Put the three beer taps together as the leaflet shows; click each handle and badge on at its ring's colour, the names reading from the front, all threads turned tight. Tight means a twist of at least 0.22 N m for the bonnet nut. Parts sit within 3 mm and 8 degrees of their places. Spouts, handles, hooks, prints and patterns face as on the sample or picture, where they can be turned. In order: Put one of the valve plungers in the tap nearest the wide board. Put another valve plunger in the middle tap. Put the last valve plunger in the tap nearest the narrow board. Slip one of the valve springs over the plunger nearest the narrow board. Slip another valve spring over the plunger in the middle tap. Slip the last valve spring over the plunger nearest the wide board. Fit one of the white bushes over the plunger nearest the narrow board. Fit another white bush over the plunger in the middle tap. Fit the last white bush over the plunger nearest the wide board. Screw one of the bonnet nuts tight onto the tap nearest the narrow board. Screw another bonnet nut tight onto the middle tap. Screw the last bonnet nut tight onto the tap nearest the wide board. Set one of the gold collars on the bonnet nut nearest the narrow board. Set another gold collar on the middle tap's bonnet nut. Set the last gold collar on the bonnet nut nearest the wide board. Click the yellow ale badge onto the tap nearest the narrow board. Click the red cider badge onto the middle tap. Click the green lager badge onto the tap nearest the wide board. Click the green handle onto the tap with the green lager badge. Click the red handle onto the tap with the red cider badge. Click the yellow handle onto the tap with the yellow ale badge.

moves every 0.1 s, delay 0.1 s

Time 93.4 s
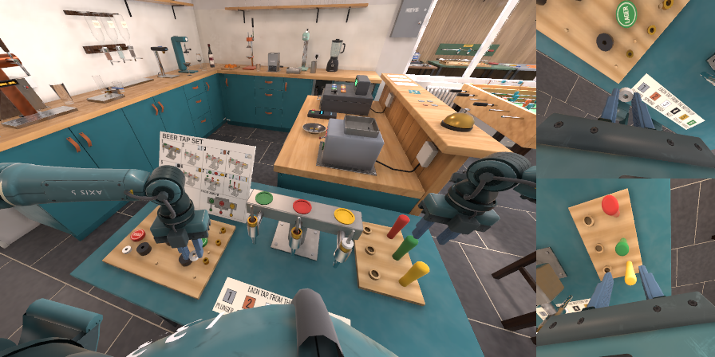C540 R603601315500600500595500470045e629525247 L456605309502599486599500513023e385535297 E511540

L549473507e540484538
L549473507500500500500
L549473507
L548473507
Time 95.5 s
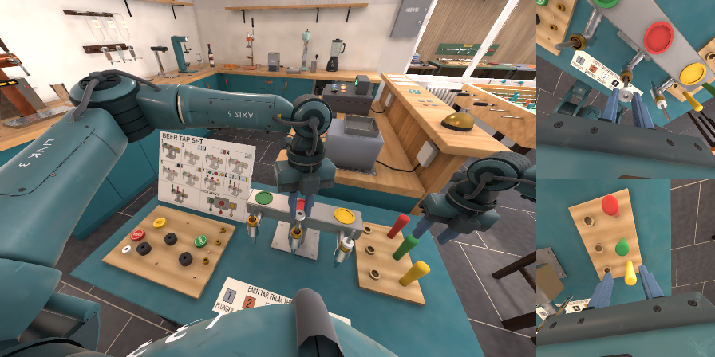C540 R603601315500600500595500470045e629525247 L517578317502599486599500513023e441521322 E511540

L500506500
L500504500
L500502500
hold
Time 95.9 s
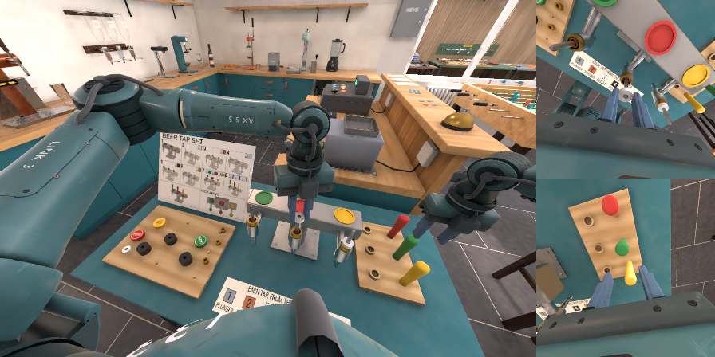C540 R603601315500600500595500470045e629525247 L517580317502599486599500513023e441522323 E511540

hold
L500509500
L500519500
L500524500
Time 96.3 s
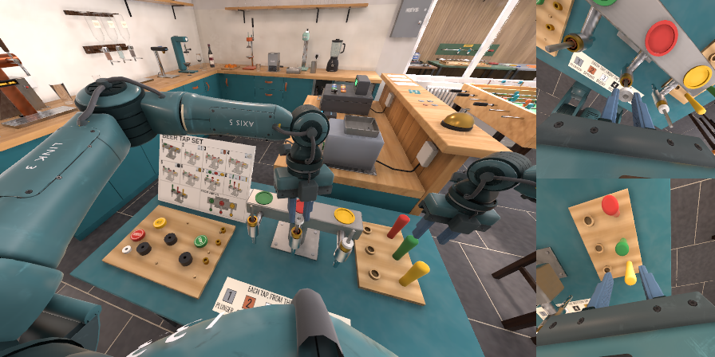C540 R603601315500600500595500470045e629525247 L517585317502599486599500513023e441524323 E511540

L500524500e502507501
L500519499e502506501
L500512499
L500506500
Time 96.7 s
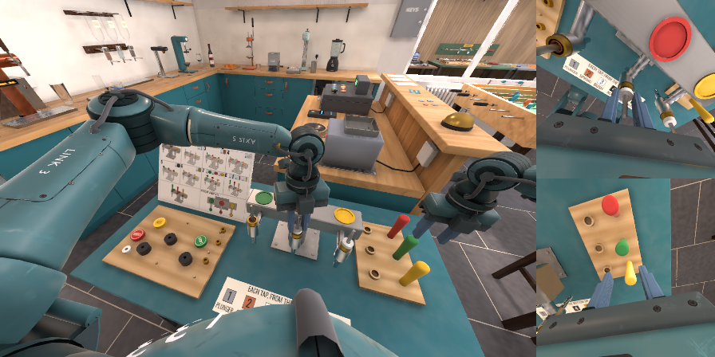C540 R603601315500600500595500470045e629525247 L517593317502599486599500513023e442527324 E511540

hold
hold
L500502500500500500514
hold
hold
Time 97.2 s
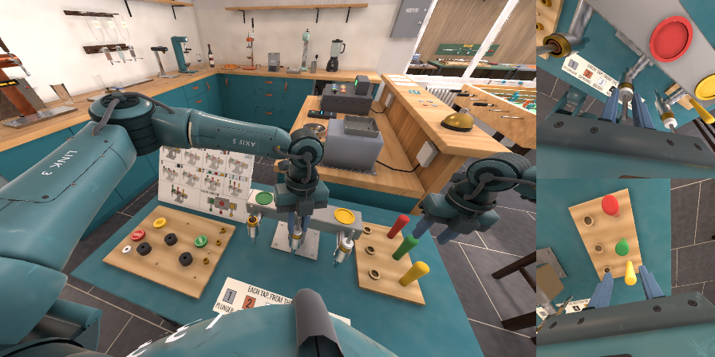C540 R603601315500600500595500470045e629526248 L517593317502599486599500513030e442528324 E511540

hold
L500493500
L500481500
L497467501500499501500
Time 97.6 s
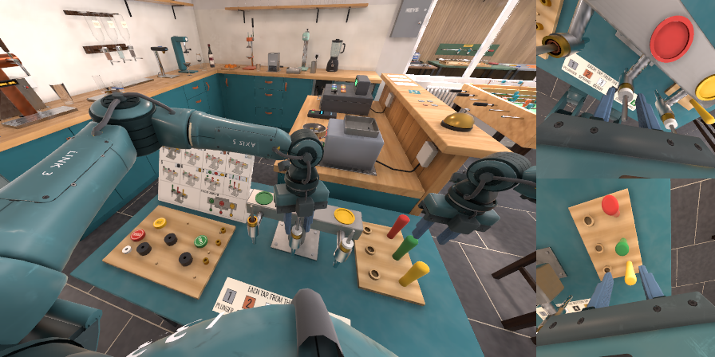C540 R603601315500600500595500470045e629525247 L517591317502599486599500513037e442526323 E511540

L492455501500497501500
L483456502501497500500
L473467503501497500500
L462481503501496500500e462489491
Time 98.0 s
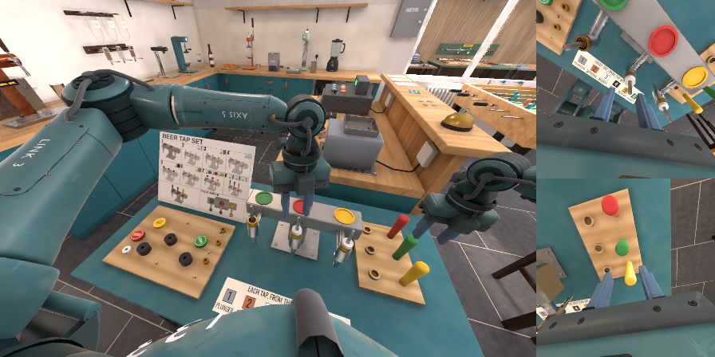C540 R603601315500600500595500470045e629525248 L512574318502599487599500517037e434518321 E511540

L453496504501496500500e454497489
L449507504501496501500e450505487
L447513504500495501500e450509484
L448516504501495501500
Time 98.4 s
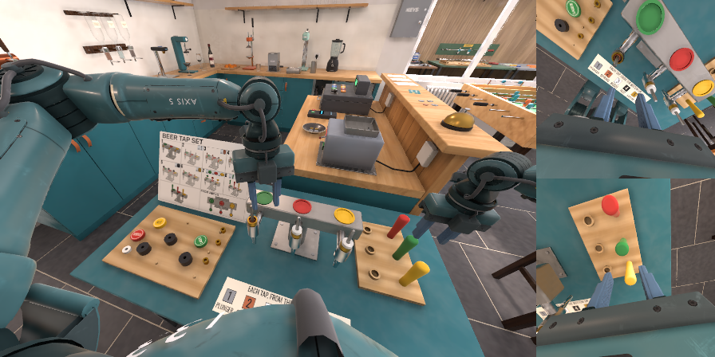C540 R603601315500600500595500470045e629525247 L492573319503599489597500523037e413519316 E511540

L448516504501495501500
L448516504501495501500
L448516504501494501500
L448516504502494501500
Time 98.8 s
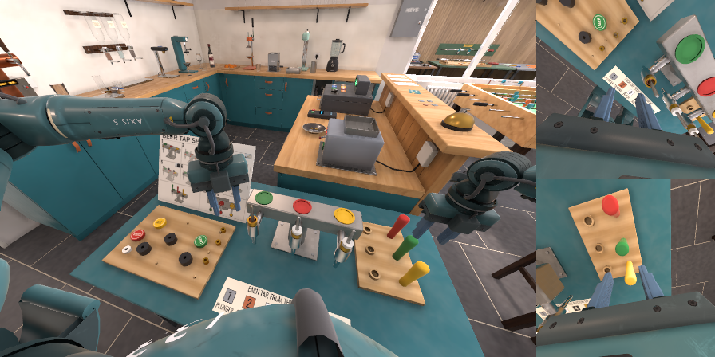C540 R603601315500600500595500470045e629525247 L469580321503600491595500531037e393525304 E511540

L448516504502494501500
L447516504501494501500e466511461
L448516504501494501500
L448516505502494501500
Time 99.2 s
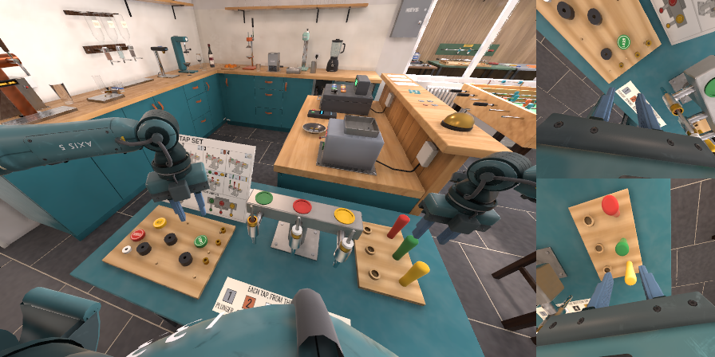C540 R603601315500600500595500470045e629525247 L447587323503600493592500539037e378531288 E511540

L448516505502494501500
L448516505501494501500
L448516504501494502500
L448515504502495502500
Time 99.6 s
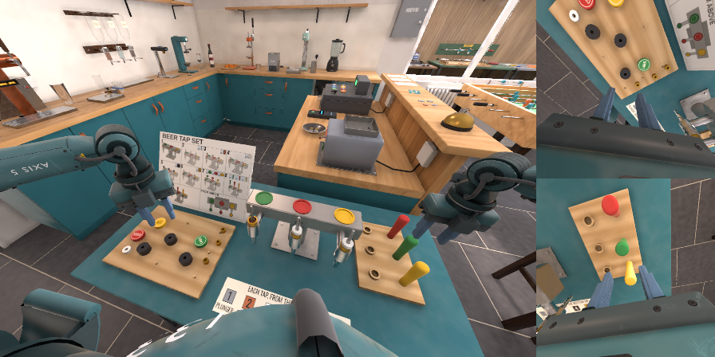C540 R603601315500600500595500470045e629525247 L424594325503600495588500547037e370536271 E511540

L448515504502495501500
L448516505501495501500
L448518505501495501500
L450522504501495501500
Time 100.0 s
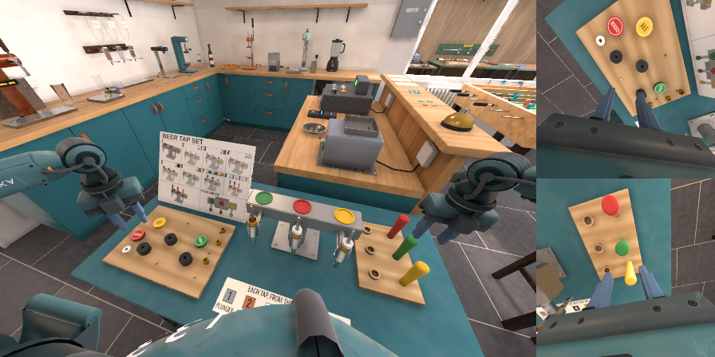C540 R603601315500600500595500470045e629525248 L402601327502600497584500554037e367538260 E511540

L453527503501496501500
L461535503501496501500e501503497
L470543503501496501500e502503504
L480543502501497501500
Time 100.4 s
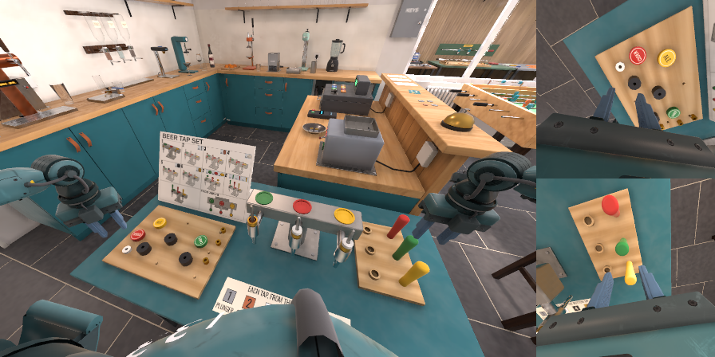C540 R603601315500600500595500470045e629525247 L385612328501600498581500559037e367539258 E511540

L490537501501498501500
L497525500501499501500
L500511500
hold
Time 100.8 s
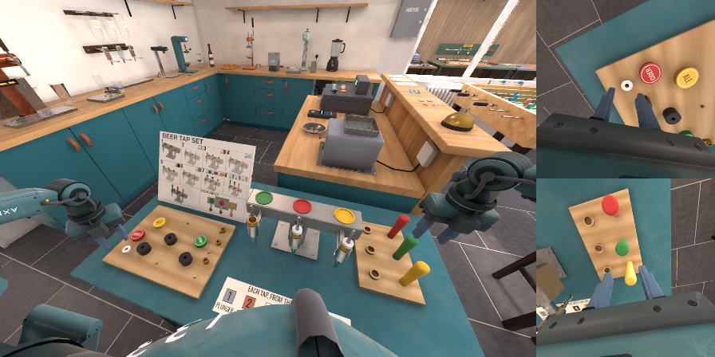C540 R603601315500600500595500470045e629525247 L379628328500600500579500561037e368539262 E511540

hold
L502507500
L502515501
L502519501
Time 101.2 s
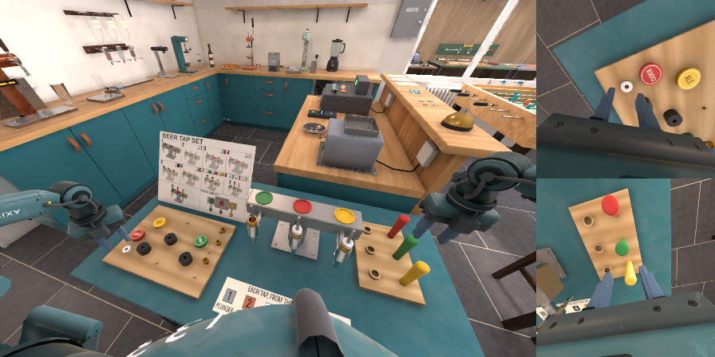C540 R603601315500600500595500470045e629525247 L379630328500600500579500561037e368539264 E511540

L501520500
L500517500
L500513500
L500507500
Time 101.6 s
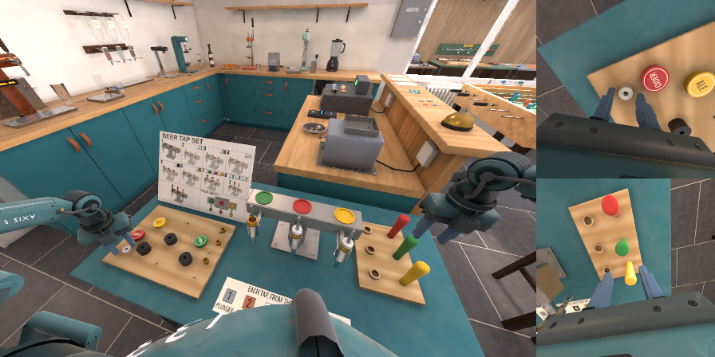C540 R603601315500600500595500470045e629525247 L380637329500600500579500561037e369540268 E511540

L500502500
hold
L500500500500500500463
L500500500
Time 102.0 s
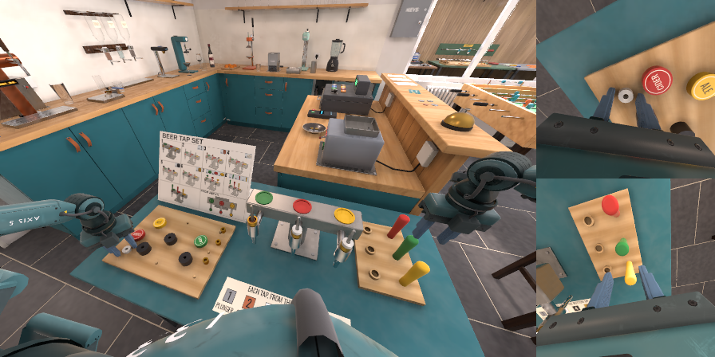C540 R603601315500600500595500470045e629525247 L380639329500600500579500561034e369540269 E511540

hold
hold
hold
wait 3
L500489500
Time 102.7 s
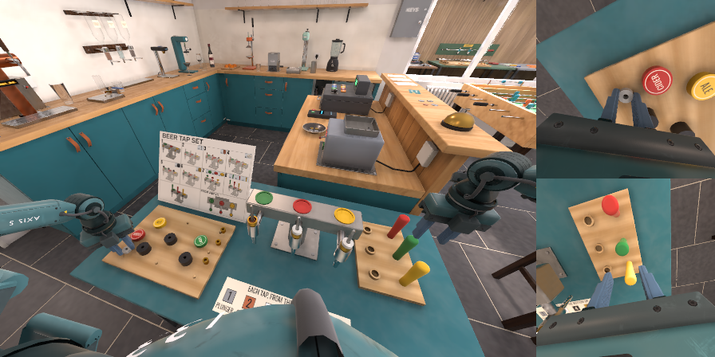C540 R603601315500600500595500470045e629525247 L380639329500600500579500561023e369540269 E511540

L502476500
L510463501
L519456500
L529458500
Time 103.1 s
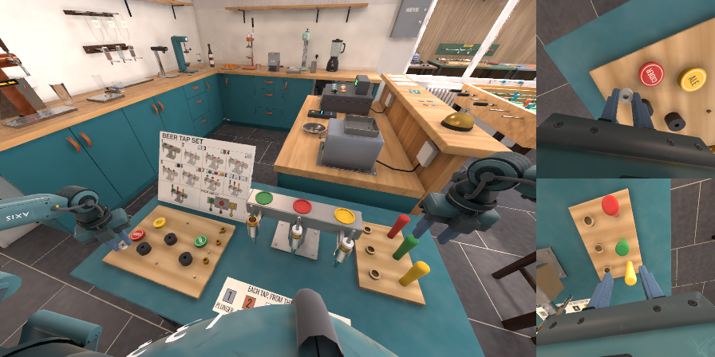C540 R603601315500600500595500470045e629525247 L382630329500600500579500561023e368539264 E511540

L537463499
L543469499
L548473499
L549477499
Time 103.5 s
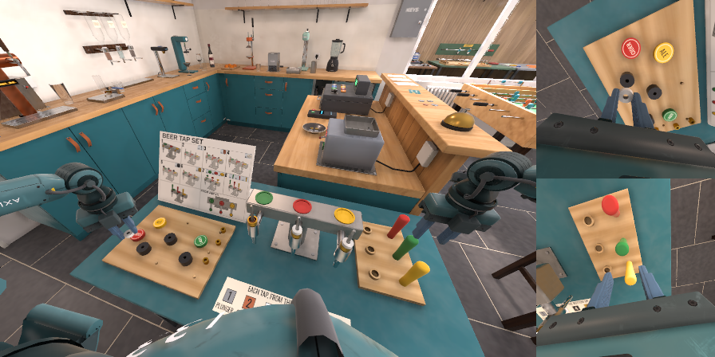C540 R603601315500600500595500470045e629525247 L399612328500600500579500561023e368538264 E511540

L548478499
L549478499
Re500500499 L550478499e510492530
L549478499e513489532
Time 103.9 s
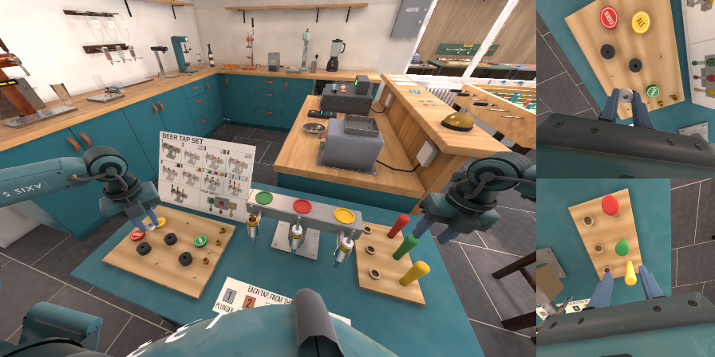C540 R603601315500600500595500470045e629525247 L417603328500600500579500561023e370537271 E511540

L548478499
L549479498
L549478498
L549477499
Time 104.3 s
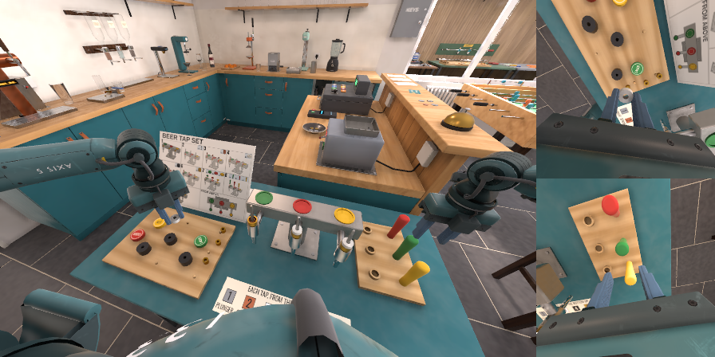C540 R603601315500600500595500470045e629526247 L441593327499600500579500561023e379531289 E511540

L549477499
L549478499e534483535
L549478499e538481533
L549478499e540483530
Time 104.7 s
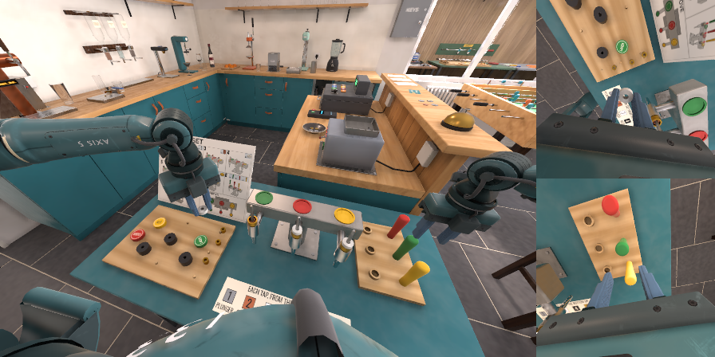C540 R603601315500600500595500470045e629525247 L462583327499600500579500561023e394525304 E511540

L549480499e542485527
L547484499e541486523
L542489499e537489518
L528499500
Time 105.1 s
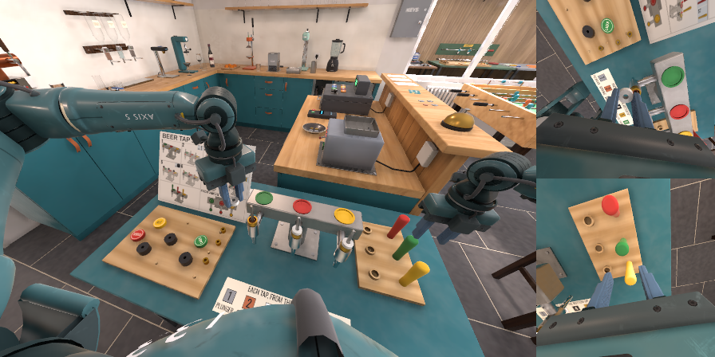C540 R603601315500600500595500470045e629526247 L483575326500600500579500561023e411519315 E511540

L514508500
L505508500
hold
hold
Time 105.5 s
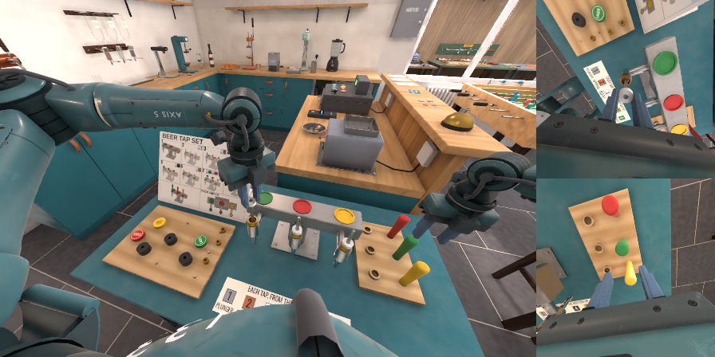C540 R603601315500600500595500470045e629526247 L489577326500600500579500561023e414519316 E511540

L499503500
L499505501
L500506501
L500505500
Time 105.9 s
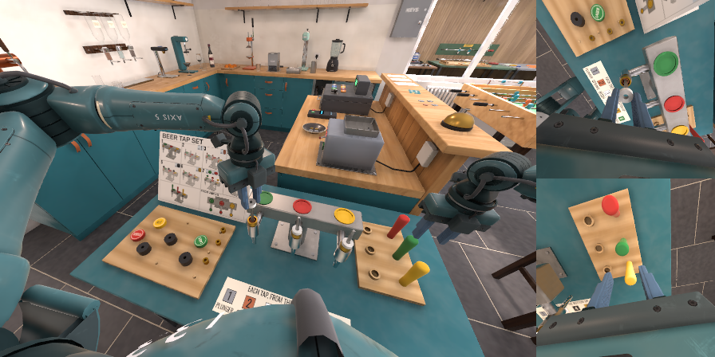C540 R603601315500600500595500470045e629526247 L489579326500600500579500561023e414520316 E511540

L500506500
L500507500
L500505500499500500500
hold
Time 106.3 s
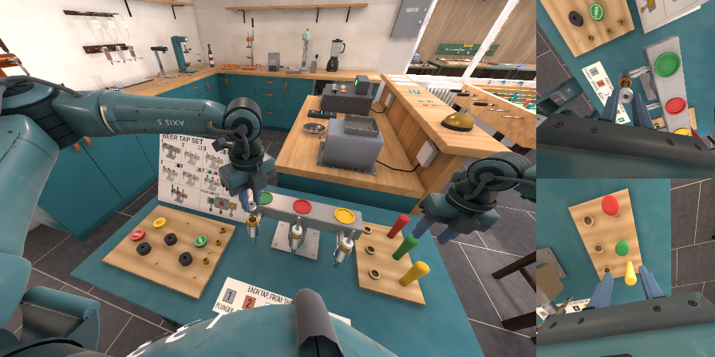C540 R603601315500600500595500470045e629526247 L489581326500600500579500561023e414522317 E511540

hold
hold
L500509500
L500518500
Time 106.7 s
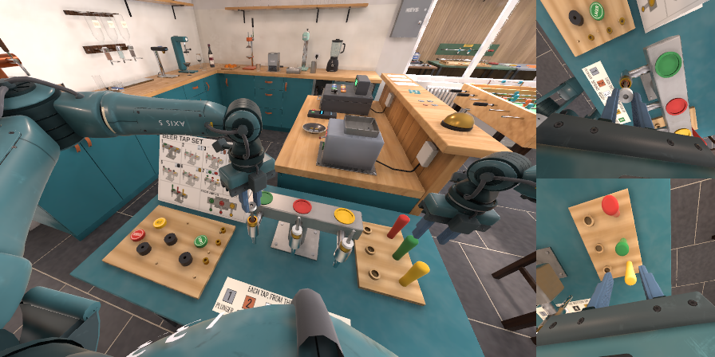C540 R603601315500600500595500470045e629526247 L489582326500600500579500561023e414522317 E511540

L500524499
L500524499
L500519500
L500512500
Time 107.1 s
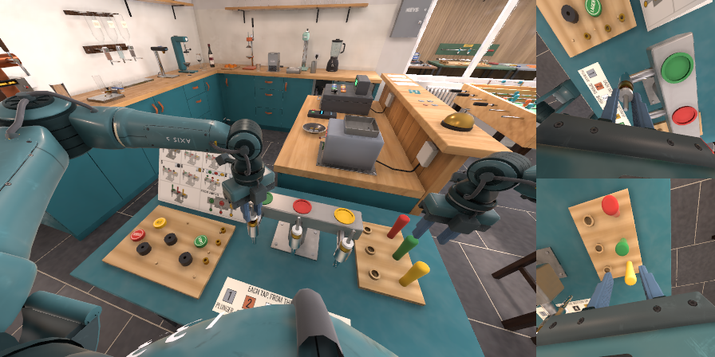C540 R603601315500600500595500470045e629526247 L488591326500600499579501561023e415526318 E511540

L500506500
hold
hold
L500501500500500500513
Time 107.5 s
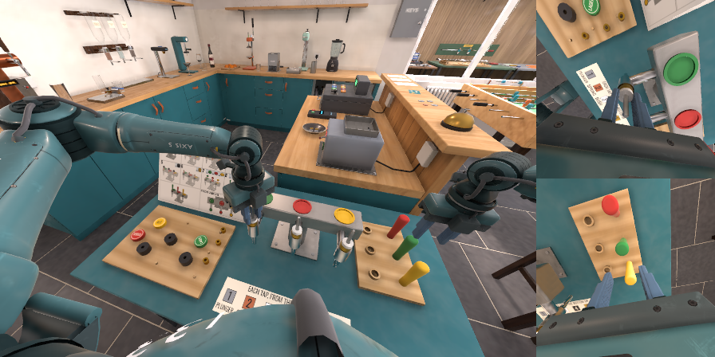C540 R603601315500600500595500470045e629526248 L489593326500600500579500561023e415528318 E511540

hold
hold
hold
L500493500500499500500
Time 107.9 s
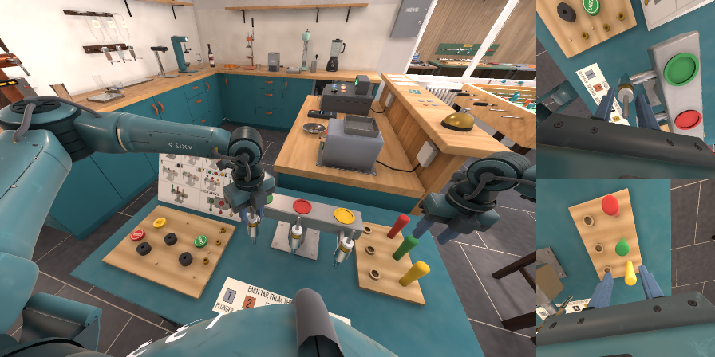C540 R603601315500600500595500470045e629526247 L489593326500600500579500561036e415528318 E511540

L500481500500498500500e500487498
L497468500500495500500
L493458500500490500500
L486461499500487501514
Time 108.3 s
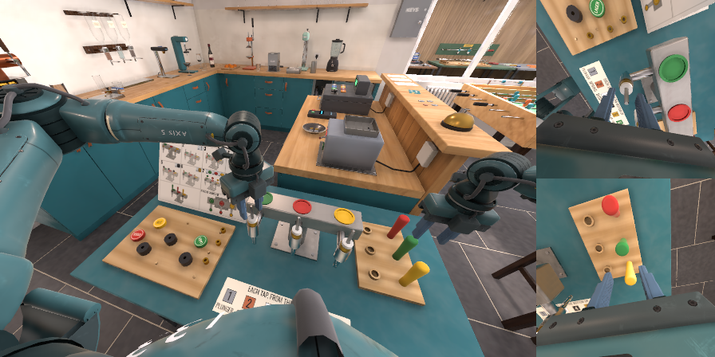C540 R603601315500600500595500470045e629526247 L487581326500600500574500567036e413521316 E511540

L478475498500487501500
L470493497500487500500
L464509496500484500500
L462519496500482500500
